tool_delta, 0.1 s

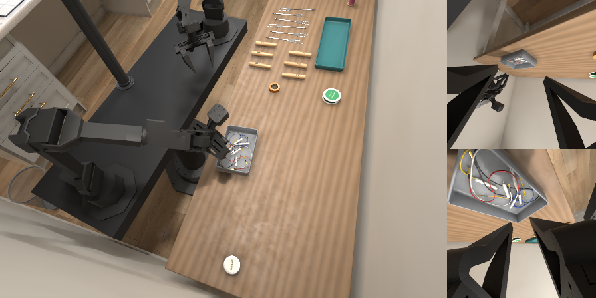R -73 697 406, 43 78 45, -68 -4 73, 26. L -145 650 694, 29 63 -72, 93 0 38, 66. Camera 818, -9 88 46, 99 11 0

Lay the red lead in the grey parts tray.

R528504458503495505500 L500500500500500500500
